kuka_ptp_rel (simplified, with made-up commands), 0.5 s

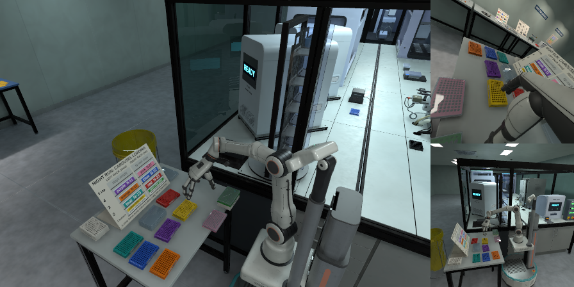R joints 21 3 106 17 81 -115, 538 -36 94, -3 2 -100, 55 84 0, 136, tips 21 -14 176, 33 145 178, 9 147 178, -14 57 94, -30 56 84. Torso joints 365. Base. Camera -73 867 1094, 42 -74 -53, -87 -49 -1

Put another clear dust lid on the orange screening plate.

PTP_REL {A1 0.11, A2 9.92, A3 -11.78, A4 1.69, A5 -17.95, A6 30.61}
